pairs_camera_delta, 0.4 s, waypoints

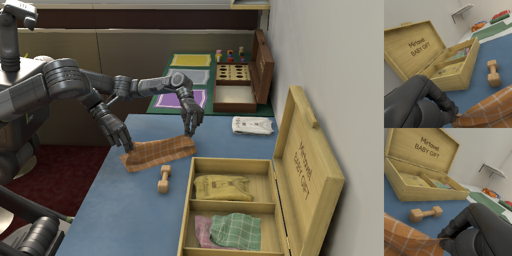R -222 72 1309, 39 89 25, 49 4 -87, 0, tips 16 43 124, 25 49 125, 6 45 125, -10 43 56, -22 42 51. L -14 19 1414, -3 100 4, -44 -5 90, 0, tips 13 -40 126, 24 -47 125, 7 -52 127, -11 -43 55, -22 -42 51. Base. Camera 1561, -1 -88 -47

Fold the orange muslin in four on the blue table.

R: position x=-15 y=+9 z=+42 rotation rx=+0.6 ry=+0.0 rz=+0.1 grip=+1 thumb thumb_x=+3 thumb_y=+32 thumb_z=-17 index index_x=-7 index_y=-17 index_z=-8 middle middle_x=-2 middle_y=-13 middle_z=-9 ring ring_x=+0 ring_y=+0 ring_z=+0 little little_x=+0 little_y=+0 little_z=+0 | L: position x=-13 y=+8 z=+38 rotation rx=+0.5 ry=+0.0 rz=+0.1 thumb thumb_x=+4 thumb_y=-21 thumb_z=-7 index index_x=-3 index_y=+8 index_z=-3 middle middle_x=-1 middle_y=+11 middle_z=-5 ring ring_x=+1 ring_y=+0 ring_z=+0 little little_x=+0 little_y=+0 little_z=-1 | base forward=+0 left=+0 turn_left=+0.0
